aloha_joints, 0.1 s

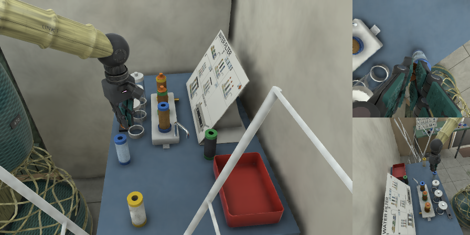R joints 154 15 32 112 -31 -56 89, 635 -66 179, 0 1 -100, -71 -70 0, 8. Torso joints 440. Camera 870 -713 721, -9 77 -63, 100 10 -3
[2.690, 0.268, 0.559, 1.957, -0.541, -0.983, 1.548, 0.07, 0.440]

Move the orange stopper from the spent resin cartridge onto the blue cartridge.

[2.698, 0.287, 0.541, 2.030, -0.572, -0.932, 1.569, 0.00, 0.440]
